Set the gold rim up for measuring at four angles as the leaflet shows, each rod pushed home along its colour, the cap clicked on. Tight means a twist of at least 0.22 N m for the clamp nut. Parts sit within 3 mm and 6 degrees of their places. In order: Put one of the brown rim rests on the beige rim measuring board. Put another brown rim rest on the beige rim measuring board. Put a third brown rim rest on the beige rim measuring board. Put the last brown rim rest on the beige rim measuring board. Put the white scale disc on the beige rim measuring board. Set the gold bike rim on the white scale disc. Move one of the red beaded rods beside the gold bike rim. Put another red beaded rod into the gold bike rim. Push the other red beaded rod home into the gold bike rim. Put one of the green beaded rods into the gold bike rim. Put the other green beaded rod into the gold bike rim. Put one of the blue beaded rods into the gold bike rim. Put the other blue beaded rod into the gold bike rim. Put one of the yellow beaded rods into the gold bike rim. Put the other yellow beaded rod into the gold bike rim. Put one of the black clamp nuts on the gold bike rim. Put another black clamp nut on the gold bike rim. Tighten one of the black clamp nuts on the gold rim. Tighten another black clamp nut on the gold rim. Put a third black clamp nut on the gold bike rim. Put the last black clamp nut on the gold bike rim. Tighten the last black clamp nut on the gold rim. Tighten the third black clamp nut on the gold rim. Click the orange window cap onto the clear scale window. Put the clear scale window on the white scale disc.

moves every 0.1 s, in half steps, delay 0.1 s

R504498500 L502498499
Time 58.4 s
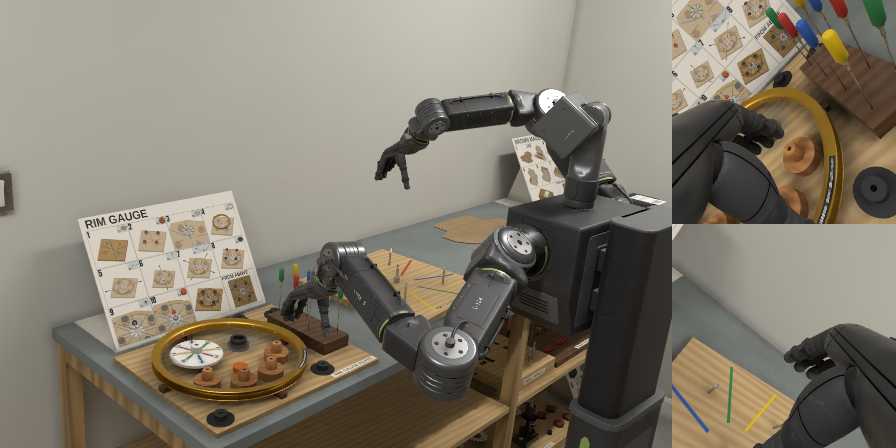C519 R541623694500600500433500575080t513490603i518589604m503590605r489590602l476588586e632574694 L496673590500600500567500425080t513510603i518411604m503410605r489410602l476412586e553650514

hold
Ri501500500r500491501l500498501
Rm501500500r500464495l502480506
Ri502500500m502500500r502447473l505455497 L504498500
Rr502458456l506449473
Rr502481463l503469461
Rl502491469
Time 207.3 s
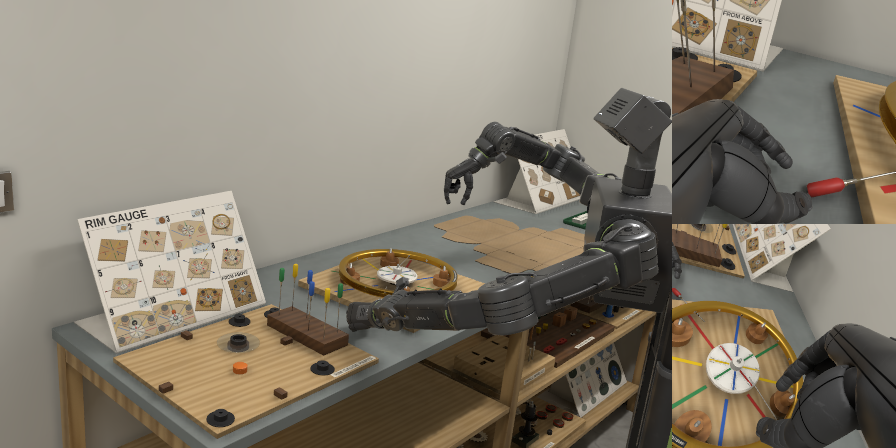C519 R588642726498599489400498495015t512520604i512559606m505536562r492534555l482533550e672621772 L528697652518562576597500477013t513479605i513443605m505463562r492466555l482468550e587643560

hold
L504496500
hold
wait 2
L504504509504500499500
L504512516507502497500
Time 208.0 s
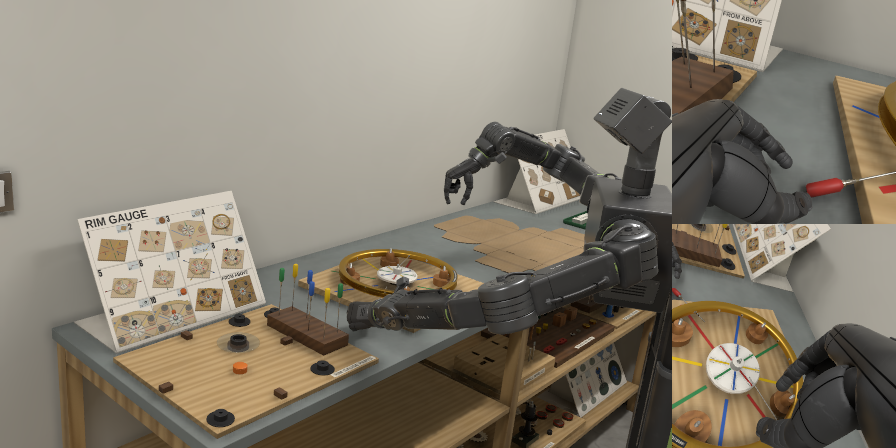C519 R588642726498599489400498495015t512520604i512559606m505536562r492534555l482533550e672621772 L528697652518562576597500477013t513479605i513443605m505463562r492466555l482468550e587642560

L507518523511502496500
L508522525
L509522529508500499500
L509522529
L510516524
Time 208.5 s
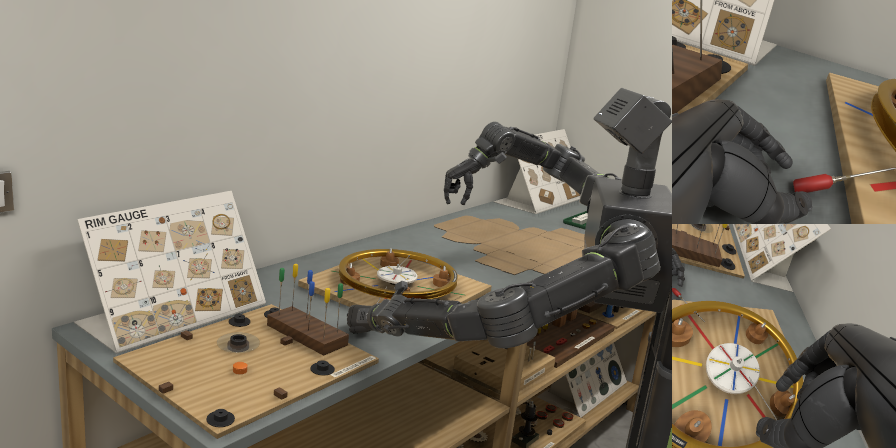C519 R588642726498599489400498495015t512520604i512559606m505536562r492534555l482533550e672621772 L529700656520558579597499476013t513479605i513443605m505463562r492466555l482468550e589650562

hold
L506510509
Ll499499500
hold
Ll499499501
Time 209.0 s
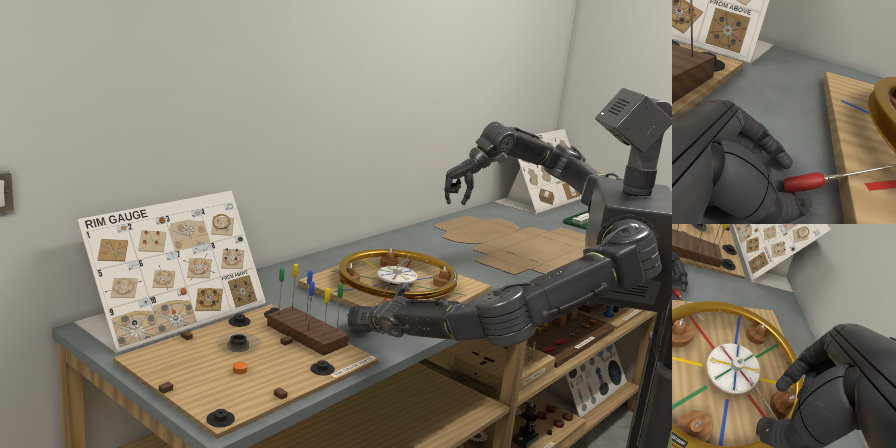C519 R588641726498599489400498495015t512520604i512559606m505536562r492534555l482533550e672621772 L529701658518558579597501477013t513479605i513443605m505463562r492466555l483468549e588651564

Lt500497500i500502500
Lt500495500i500504500
Lt500495500l499500501
Lt500495500i500504500
Lt500495500i500504500
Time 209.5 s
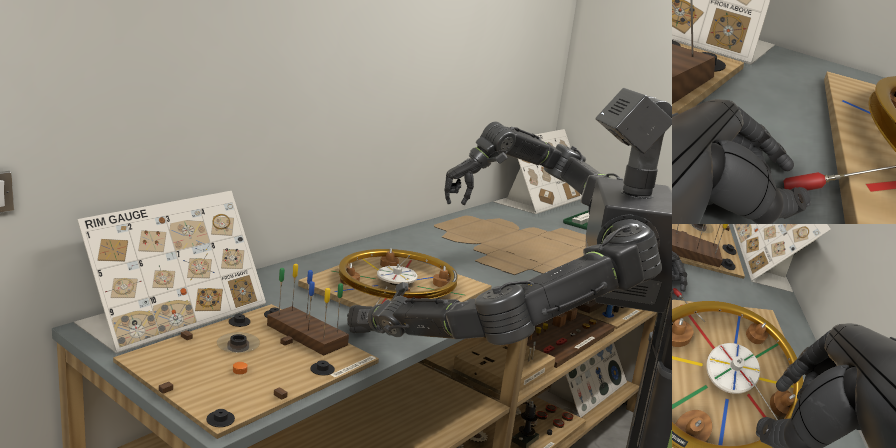C519 R588641726498599489400498495015t512520604i512559606m505536562r492534555l482533550e672621772 L529701658518558579597501477008t513475605i513446605m505463562r492466555l483467549e587650564

Lt499495500i500504500
Lt500495500i501504500
Lt500498499i500502499
Lt501494498i501506498m500500499r499500499l499499501
Lt501490496i501510496m500500497r500500497l499499499
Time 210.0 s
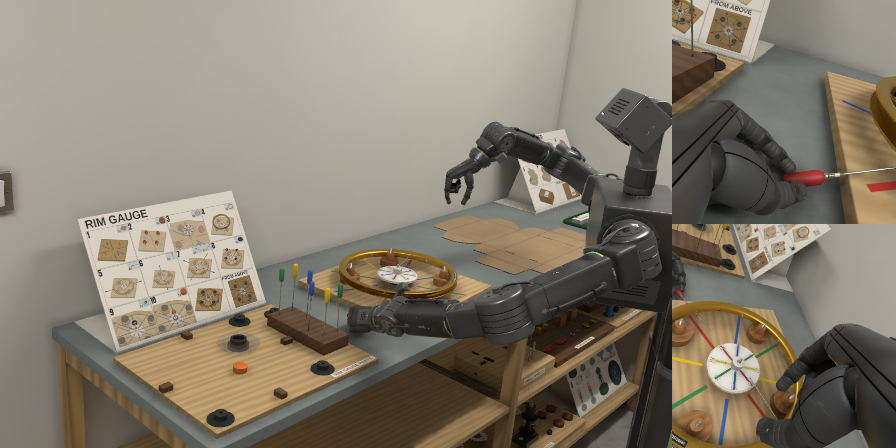C519 R588641726498599489400498495015t512520604i512559606m505536562r492534555l482533550e672621772 L529701658518558579597501477002t513470605i513449606m505463562r492466555l483468549e587650564

Lt501488496i502511496l500500498
Lm500500497r500500498l500500498
Lm500500497r500500498l500500498
Lr499500498l499500498
Lm500500497r499500498
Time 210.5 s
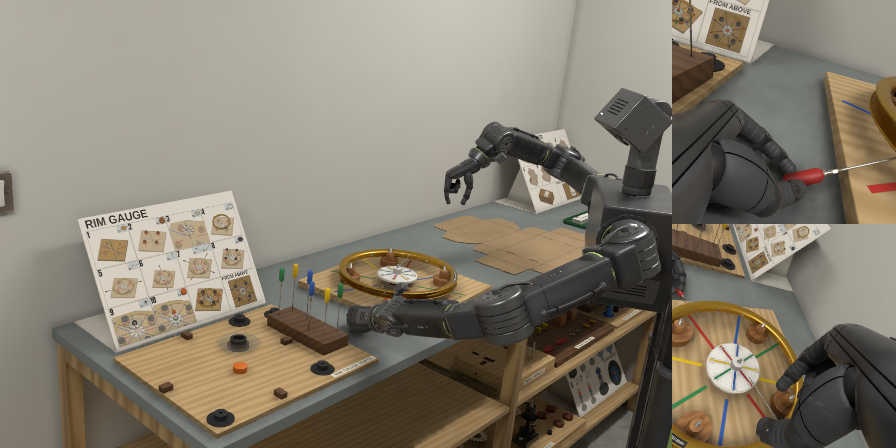C519 R588642726498599489400498495015t512520604i512559606m505536562r492534555l482533550e672621772 L529701659518558579597501477000t513469604i514451605m506463558r492466552l484467546e587651564

hold
Lm500500498r500499498l500499499
Lm500500498l500501502
Li501507498l500500502
hold
Ll500501502
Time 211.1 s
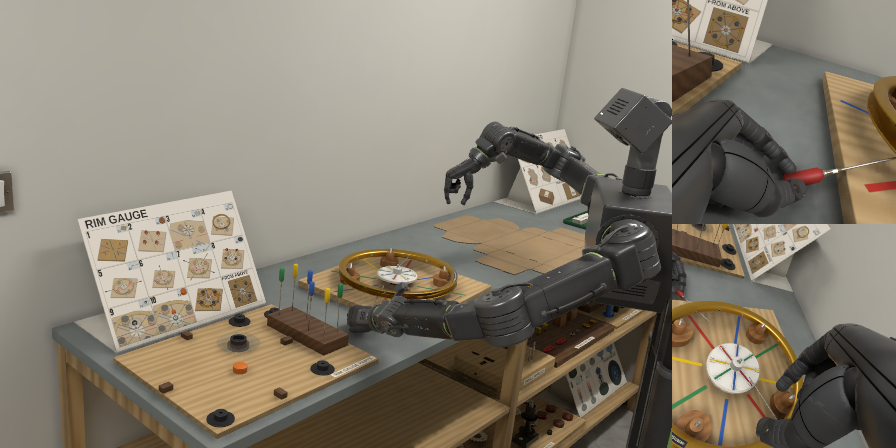C519 R588641726498599489400498495015t512520604i512559606m505536562r492534555l482533550e672621772 L529701659519558579597501476000t513469604i514450605m506463554r492466549l483467545e588651564

Ll500501502
hold
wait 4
L509484501
L509462501
L509438501
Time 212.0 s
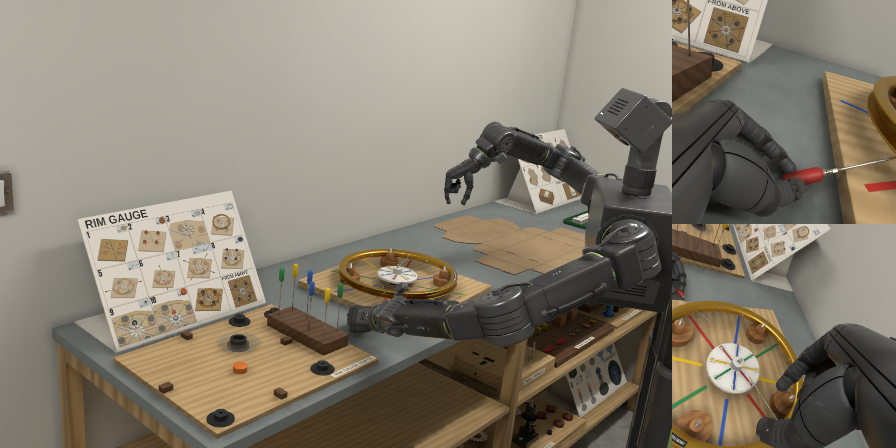C519 R588642726498599489400498495015t512520604i512559606m505536562r492534555l482533550e672621772 L529701659519558579597501476000t513468604i513450605m506463554r492466549l484468546e587650564

L508420499500498500500l499500500
L510406494492498501500
L512398487486496501500e478306530
L508420482e491346527
Le503414512
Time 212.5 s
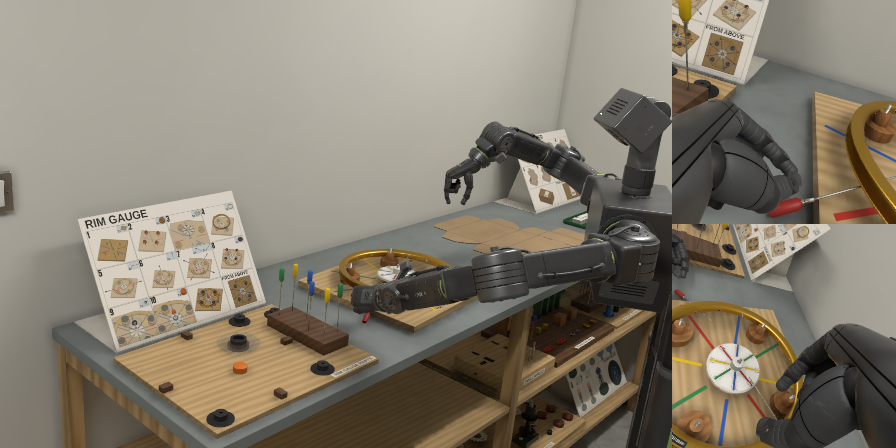C519 R588641726498599489400498495015t512520604i512559606m505536562r492534555l482533550e672621772 L530687659519559578597500477000t514462602i514453604m506463554r492466549l482468546e583626565

hold
hold
hold
hold
L497530493503500501500t500503501i499496501m500501504r500500504l501499502
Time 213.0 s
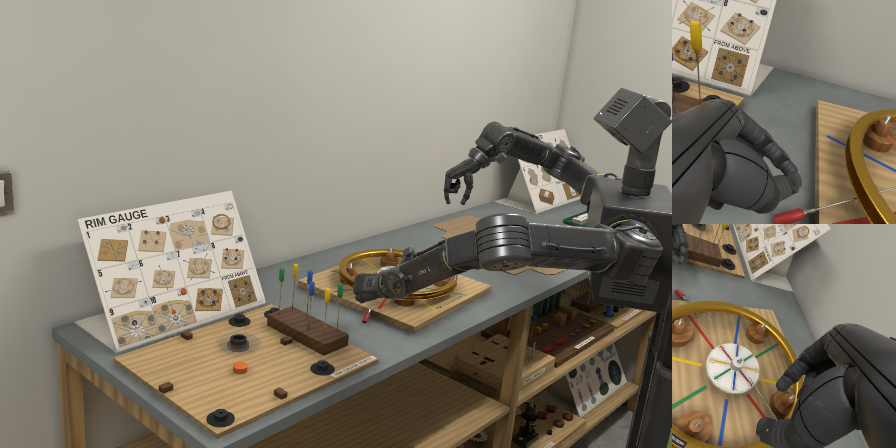C519 R588642726498599489400498495015t512520604i512559606m505536562r492534555l482533550e672621772 L531681657517562576598499478000t514462602i514453604m506463554r492466549l482468546e583615567

L492562486504498500500t499515502i498490501m500500508
L488590481506498500500t499516502i499490501
L484594476506496500500r500500502l500500502
L486572475m499500502r500500502
L491542478
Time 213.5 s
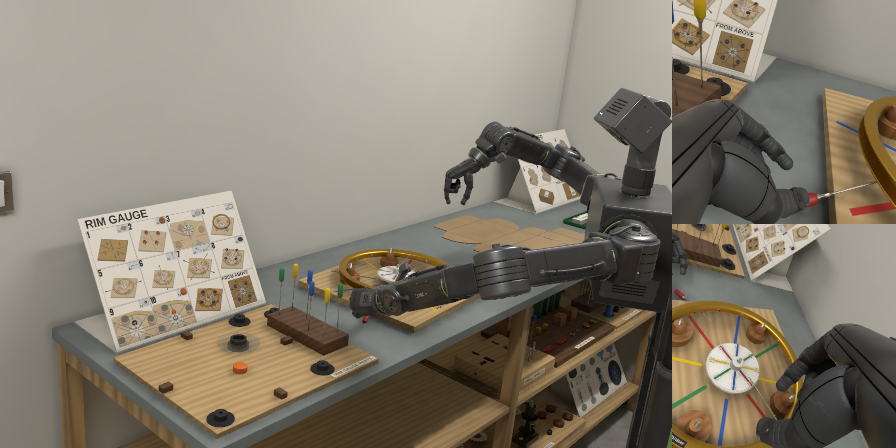C519 R588642726498599489400498495015t512520604i512559606m505536562r492534555l482533550e672621772 L529692656518560578598499478011t513477604i513443605m506463561r492466553l482467548e584633563

Lr500500502l500500501
hold
hold
hold
hold
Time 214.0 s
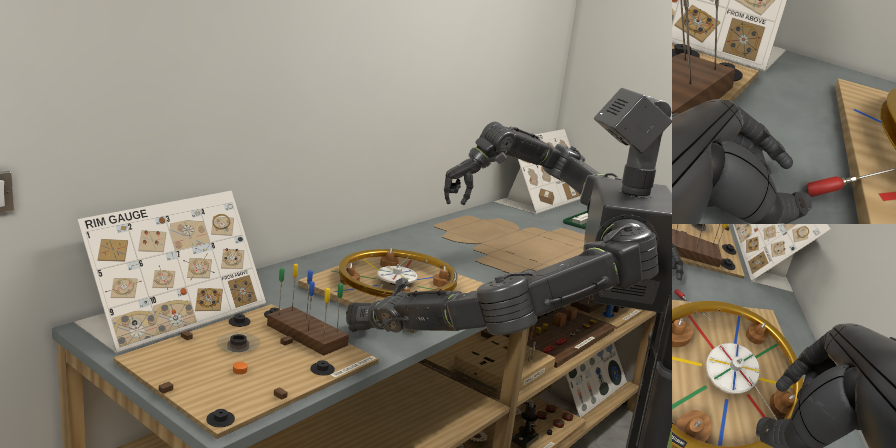C519 R588642726498599489400498495015t512520604i512559606m505536562r492534555l482533550e672621772 L528698653516560579598500480013t513479604i513443605m505463562r492466555l482468550e587643560

hold
L505504513508500499500
L507510519514500499500
L507518523518500497500
L507520523516500498500
L508520525513500499500
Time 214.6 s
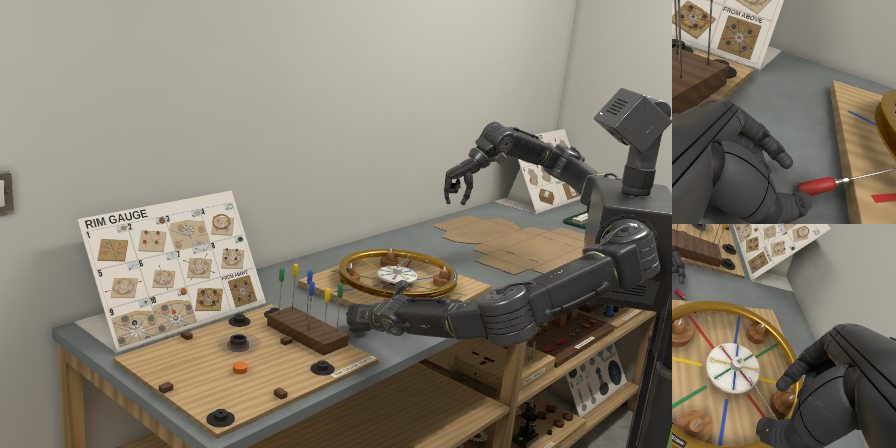C519 R588642726498599489400498495015t512520604i512559606m505536562r492534555l482533550e672621772 L528699656517555582598500480013t513479604i513443605m505463562r492466555l482468550e589650561

L509520529
L509518522
L507516519
Ll499499501
hold
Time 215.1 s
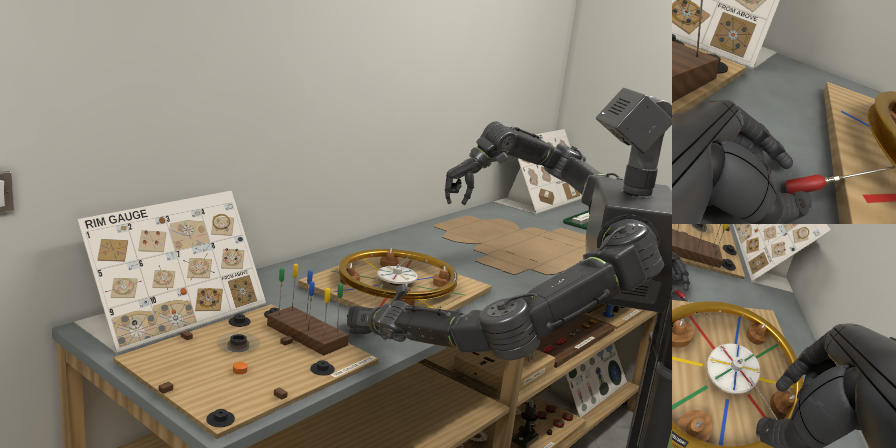C519 R588641726498599489400498495015t512520604i512559606m505536562r492534555l482533550e672621772 L528701659516552584598502480013t513479604i513443605m505463562r492466555l483468549e590657564

hold
Lt500497500i500503500
Lt500495500i500505500
Li500505500
Lt500496500i500505500
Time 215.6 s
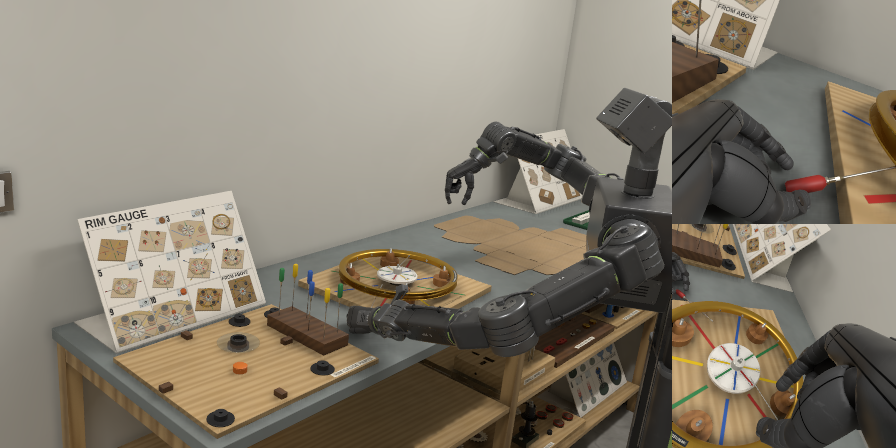C519 R589641726498599489400498495015t512520604i512559606m505536562r492534555l482533550e672621772 L528701659515553583598502480009t513476604i513445605m505463562r492466555l484468549e589655564

Lt500496500i500505500
Lt500496500i500505500
Lt500496500i501506500
Lt500496500i501506500
Lt500497499i501504498
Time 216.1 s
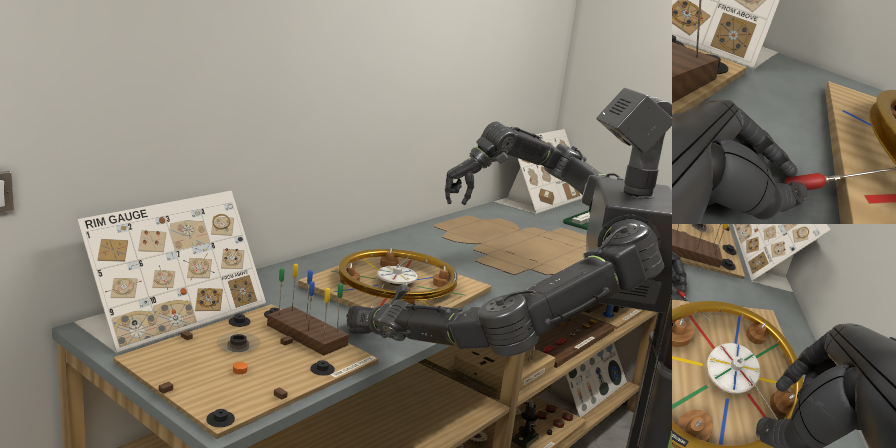C519 R589641726498599489400498495015t512520604i512559606m505536562r492534555l482533550e672621772 L528701659515553583598502481001t513471605i513452606m505463562r492466555l484468549e589655564

Lt500493497i501508496m500500498r499500499l499499500
Lt501491497i502509496m501500497r499500498l499500499
Lt500494498i501506498r500500498l499500499
Lm500500497r500500498l499499499
Lm500500497r500500498
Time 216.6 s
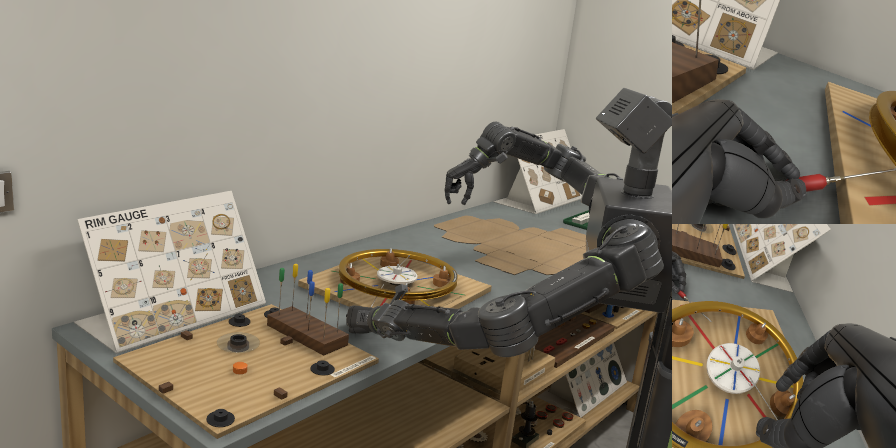C519 R588641726498599489400498495015t512520604i512559606m505536562r492534555l482533550e672621772 L528701659516553584598502480000t514469604i515456604m506463560r492466553l484468547e589656564

hold
hold
Lr500499499l500501500
hold
hold
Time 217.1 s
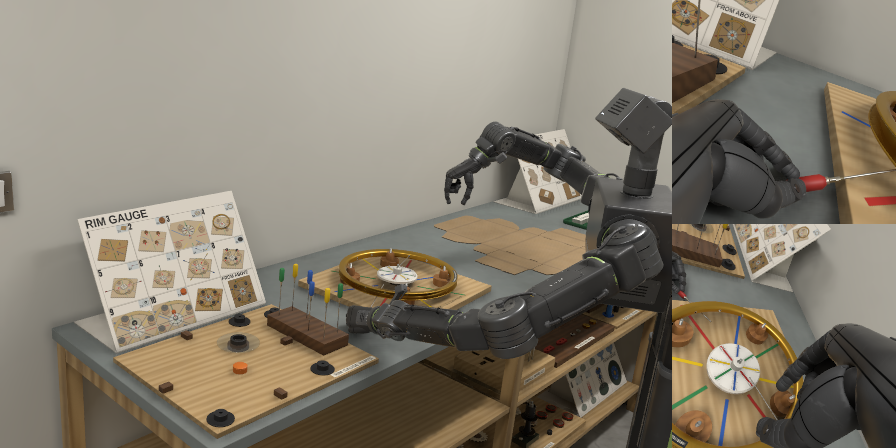C519 R588641726498599489400498495015t512520604i512559606m505536562r492534555l482533550e672621772 L528701659516552584598502480000t513469604i514456605m505463557r492466551l484467546e590656564

hold
hold
hold
hold
hold
hold
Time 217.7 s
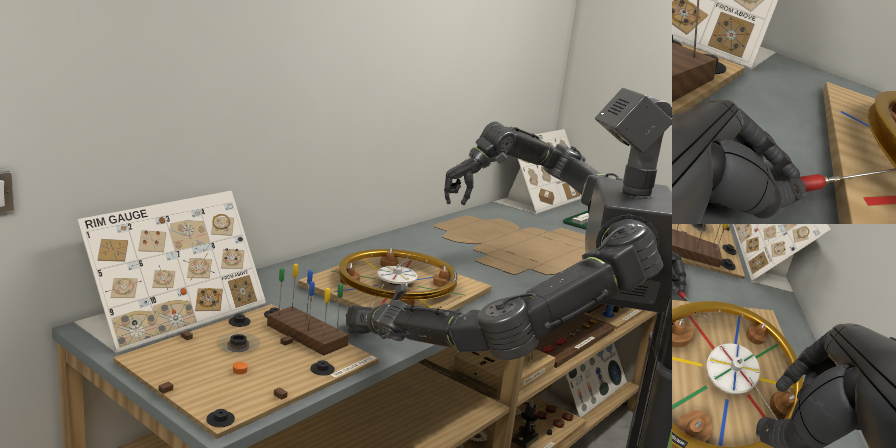C519 R588641726498599489400498495015t512520604i512559606m505536562r492534555l482533550e672621772 L528701659516552584598502479000t513468604i514456605m506463557r492466551l484467545e590657564

L511508506t500498499i500502499
L511504506t501500500i500501500
L511502506t500501500i500499500
L509502507t500502500i500498500
L509492507499502498500t500503500i500497500r501500500
L509484505493504499500t500503500i500497500
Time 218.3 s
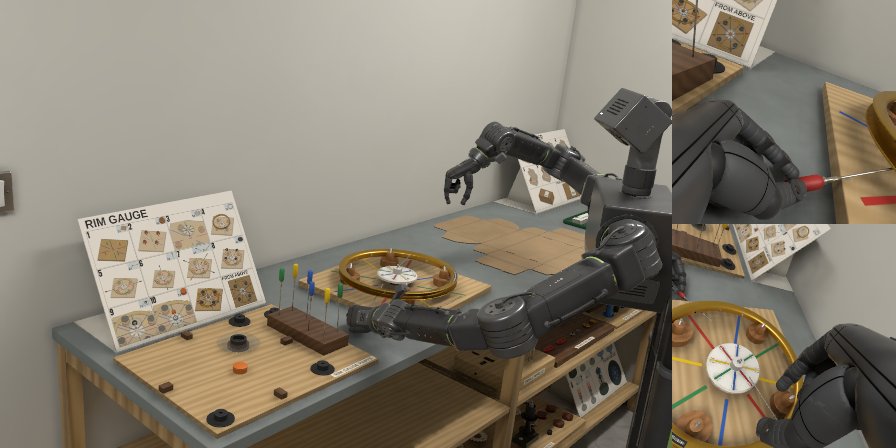C519 R588642726498599489400498495015t512520604i512559606m505536562r492534555l482533550e672621772 L528700660517552584598501479000t514470604i514455605m506463557r492466551l484467545e590656564

L506482504482510503500t500508500i499489500m500500502r500500502l499500501
L500482500473516507500t499507501l500500502
L499488498465520510500m500499503r499501502l499499503
L499492498461522509500i499497501m500500502r499500502l500500503
L499494498459522510500m500500502
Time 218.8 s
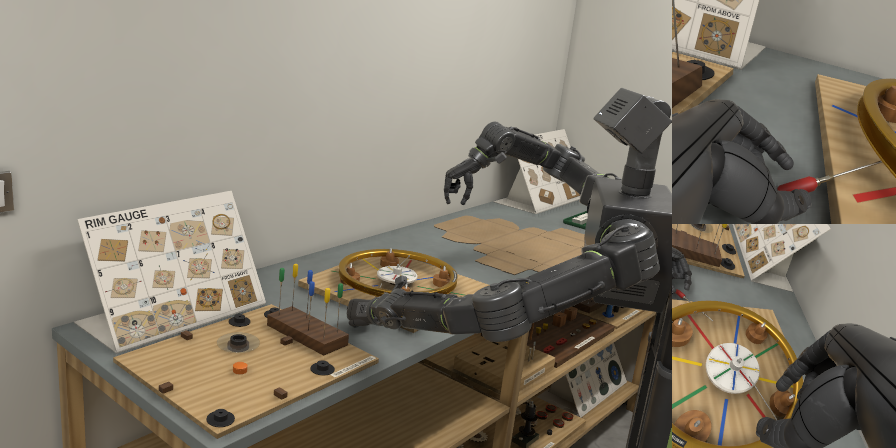C519 R588641726498599489400498495015t512520604i512559606m505536562r492534555l482533550e672621772 L529699660521562576596501472012t513478604i513444605m506463559r493466553l483467547e586648565

L499496498461520509500r499500502l500500502e479456528
L499498498471514507500m500500502
Lr500500501
hold
L501498497498502501500
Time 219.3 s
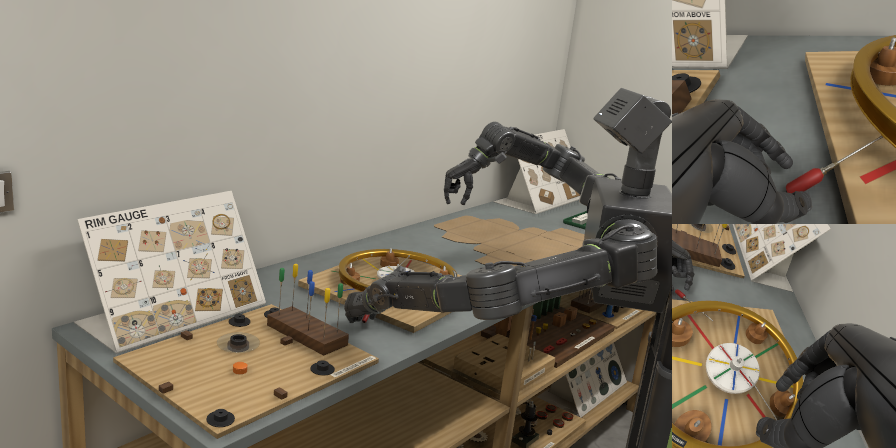C519 R588642726498599489400498495015t512520604i512559606m505536562r492534555l482533550e672621772 L528699660525578557592499461013t513479605i513443606m506463562r491466555l482467550e583640569

hold
hold
hold
hold
L505504502497492503500
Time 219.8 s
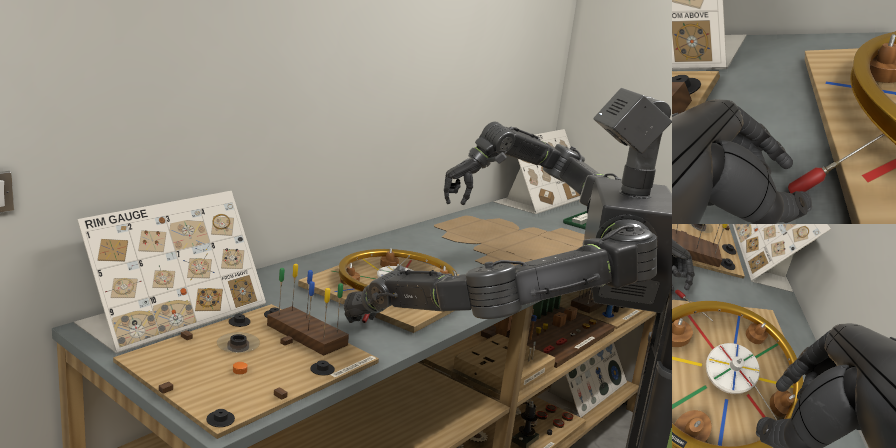C519 R588642726498599489400498495015t512520604i512559606m505536562r492534555l482533550e672621772 L528699659525579556592499460013t513479605i513443606m506463562r492466555l482467550e583640569

L507508506496486506500
L510510509e491468514
L511512511e490482519
L507510508e496494512
L506506504
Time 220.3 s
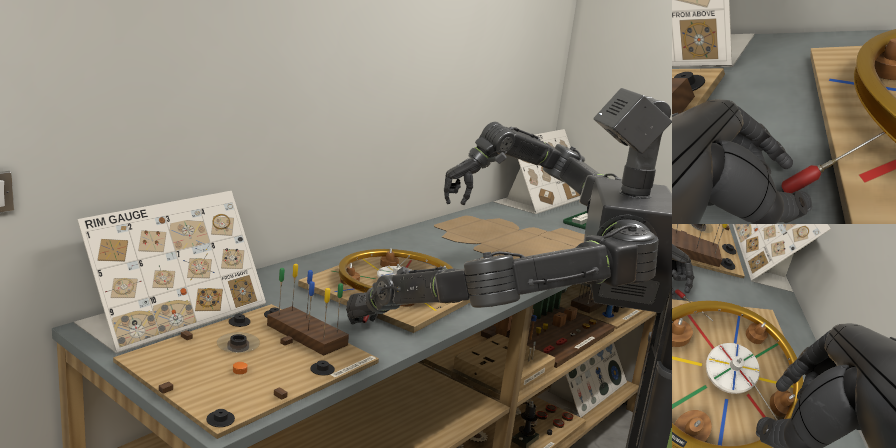C519 R588642726498599489400498495015t512520604i512559606m505536562r492534555l482533550e672621772 L529701661520580556594500466013t513479605i513443606m506463562r492466555l482467550e581636571

hold
hold
hold
Lt500496500i500504500
Lt500494500i500506500
Li500507500
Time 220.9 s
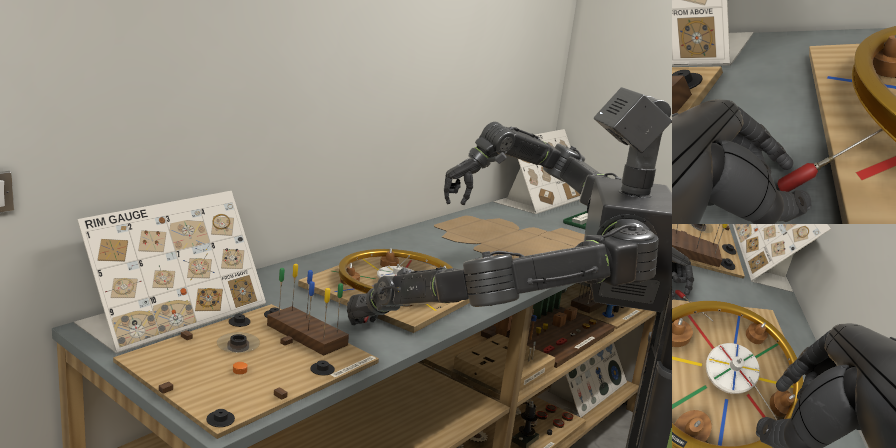C519 R588642726498599489400498495015t512520604i512559606m505536562r492534555l482533550e672621772 L529701661520580556594500466010t513477605i513445606m506463562r492466555l482467550e581636572

Lt500495500i501507500
Lt500495500i501507500
Li501506500
Lt500495498i501506497l500500499
Lt501491496i502511495m500500498r500500498l500500498
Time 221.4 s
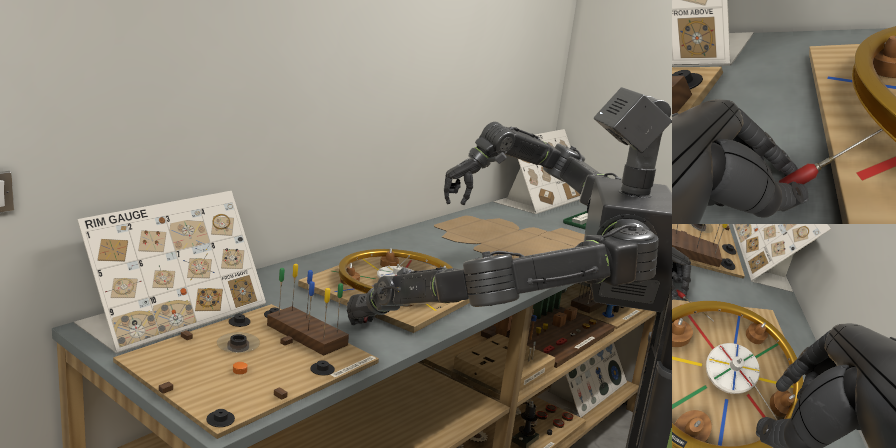C519 R588642726498599489400498495015t512520604i512559606m505536562r492534555l482533550e672621772 L529701661520580556594500466002t513472605i513451607m506463562r492466555l482467550e581636572

Lt501487495i502513494m500500497
Lr500500497l501500498
Li502511496m500500497l501500498
Lr500500498
Lm500500497r500500498l500500498
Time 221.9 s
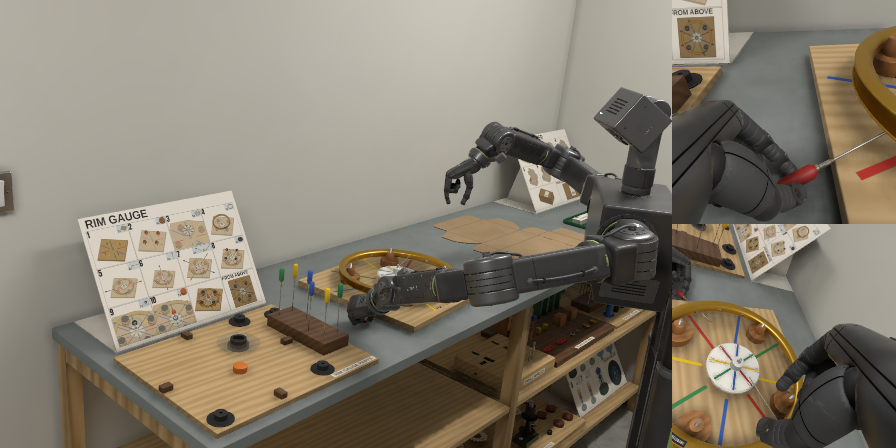C519 R588642726498599489400498495015t512520604i512559606m505536562r492534555l482533550e672621772 L529701661520580556594500466001t512472604i514452605m506463559r492466552l483467547e581636572

hold
Lt502488496m500500497r500500498l500500498
Lr500500498l501501500
hold
hold
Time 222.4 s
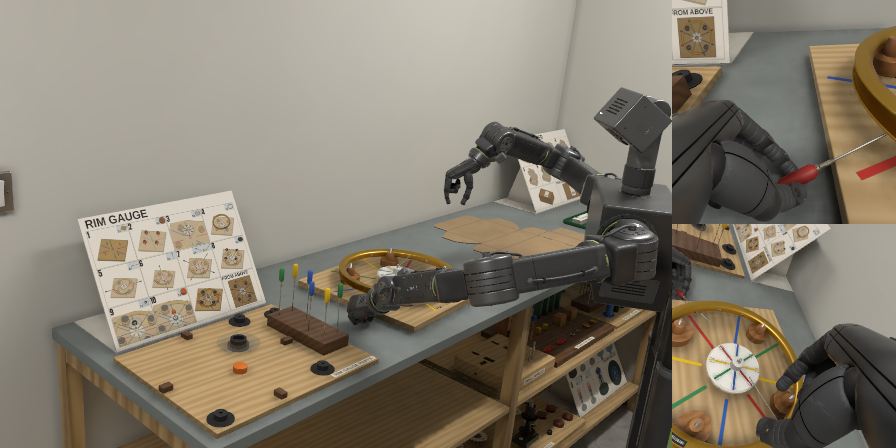C519 R588642726498599489400498495015t512520604i512559606m505536562r492534555l482533550e672621772 L529701661520580556594500466001t513472604i514452605m506463555r492466550l483468545e581636572

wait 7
L504492499491500504500
L504486499483500507500
L501482497474500510500
L500480496472500511500
L499478492470500512500
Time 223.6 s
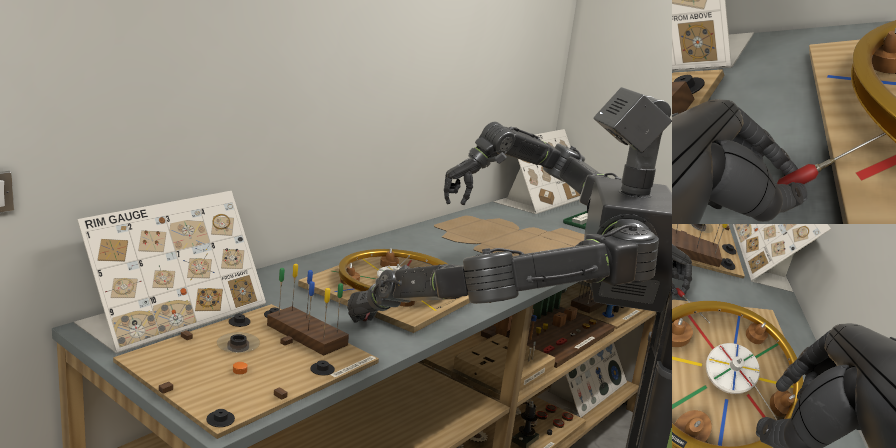C519 R588642726498599489400498495015t512520604i512559606m505536562r492534555l482533550e672621772 L529700661518585550594500466001t513472604i514452605m506463555r492466549l483468546e581634572

L497478488470500512500
L495480483468500513500
L492480475470500512500
L490486465478500509500e499474498
L486490458e502480488
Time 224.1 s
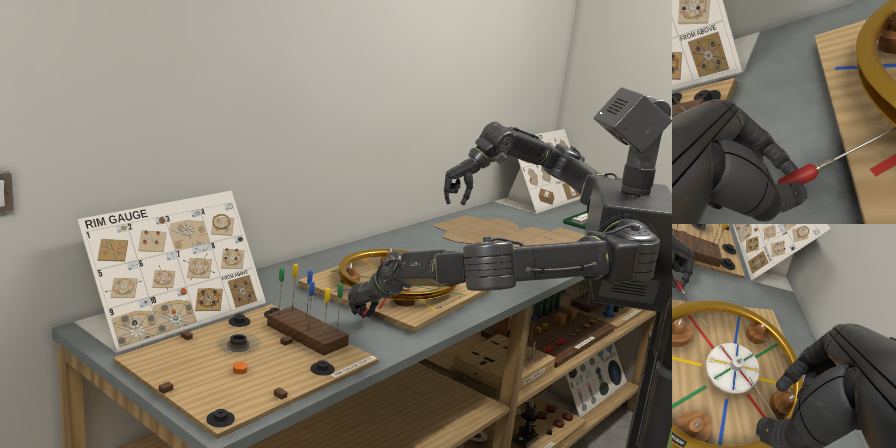C519 R588642726498599489400498495015t512520604i512559606m505536562r492534555l482533550e672621772 L528697658510594532594501466001t513472604i514452605m506463555r492466549l483468546e580629574

L483496453e505488481
L482498449e506496476
L481498447e509498473
L483498451e507500474
L487498462e505500481
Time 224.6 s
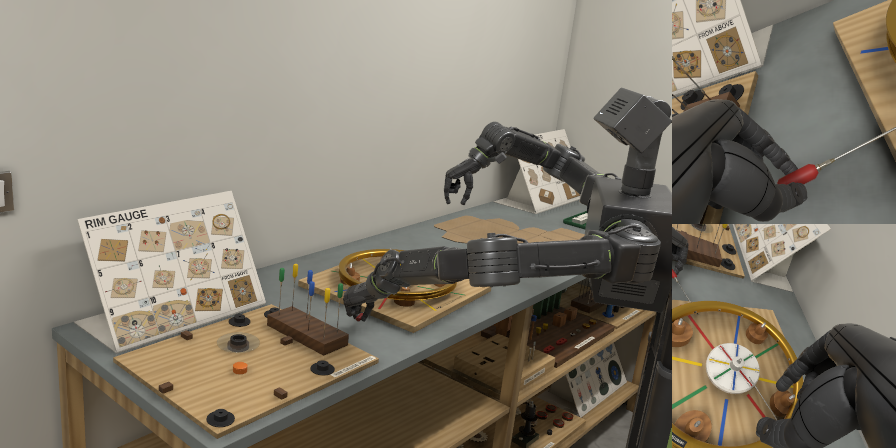C519 R588642726498599489400498495015t512520604i512559606m505536562r492534555l482533550e672621772 L524696650508596527594501466001t513472604i514452605m506463555r492466549l483468546e581627570

Le504498494
hold
hold
hold
hold
